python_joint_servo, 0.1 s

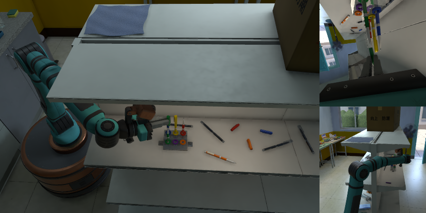R joints 30 9 90 82 66 -101, 835 -207 185, 77 60 -20, -63 77 -9, 7. Base. Camera 1000 -770 923, -21 64 -74, 96 27 -4
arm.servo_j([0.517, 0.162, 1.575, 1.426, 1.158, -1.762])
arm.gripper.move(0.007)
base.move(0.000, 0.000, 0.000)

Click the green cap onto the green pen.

arm.servo_j([0.517, 0.164, 1.590, 1.434, 1.156, -1.781])
arm.gripper.move(0.000)
